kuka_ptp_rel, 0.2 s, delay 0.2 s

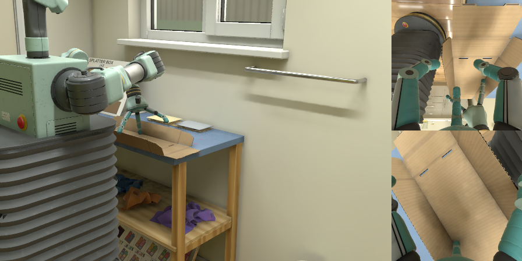R joints 99 -16 -113 60 -115 122 93, 481 56 43, -8 -43 -90, -46 82 -35, 142, tips 0 -108 127, 96 55 129, -96 55 129. L joints 70 70 -58 114 -112 109 40, 412 313 93, 1 -35 -94, 86 49 -17, 74, tips 0 45 147, 38 -23 147, -39 -23 147. Torso joints 262. Base. Camera -593 -1152 483, 73 63 -26, 66 -75 2

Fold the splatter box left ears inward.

R: PTP_REL {A1 0.41, A2 1.49, A3 0.23, A4 1.86, A5 -1.34, A6 -2.42, A7 -5.44}
L: PTP_REL {A1 0.07, A2 0.00, A3 0.01, A4 -0.01, A5 0.01, A6 0.08, A7 -0.03}
L: GRIP(73.9)
